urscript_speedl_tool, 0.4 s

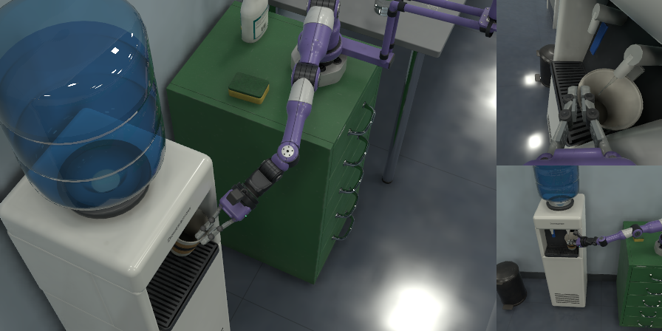R -126 1294 770, -73 39 -57, -68 -34 65, 4. Camera 1432, -2 80 60, 100 2 0

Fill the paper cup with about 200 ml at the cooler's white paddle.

speedl(in_tool([-0.001, 0.004, 0.002, -0.02, -0.01, 0.01]), a=5)
rq_move(255)
